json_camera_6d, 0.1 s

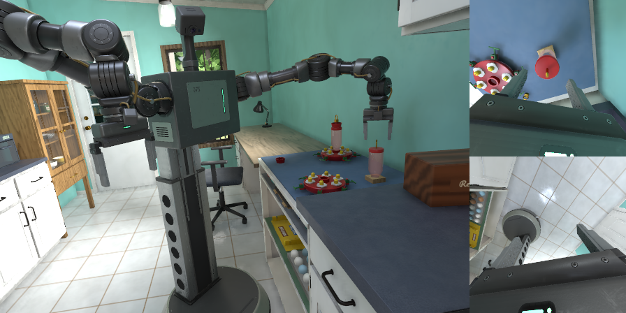R -241 37 625, 10 96 25, -63 26 -73, 110. L 610 -85 1159, 10 96 25, 89 3 -46, 78. Base. Camera 481, -10 -96 -25
{"right": {"position": [-0.241, 0.037, 0.625], "rotation": [0.770, 0.090, -0.631, -0.630, 0.255, -0.733], "gripper": 0.110}, "left": {"position": [0.610, -0.085, 1.159], "rotation": [0.452, -0.267, 0.851, 0.887, 0.031, -0.461], "gripper": 0.078}, "base": [0.000, 0.000, 0.000]}

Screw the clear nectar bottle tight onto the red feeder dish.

{"right": {"position": [-0.241, 0.037, 0.626], "rotation": [0.770, 0.090, -0.631, -0.630, 0.255, -0.733], "gripper": 0.110}, "left": {"position": [0.612, -0.060, 1.168], "rotation": [0.451, -0.267, 0.851, 0.887, 0.032, -0.460], "gripper": 0.078}, "base": [0.000, 0.000, 0.000]}
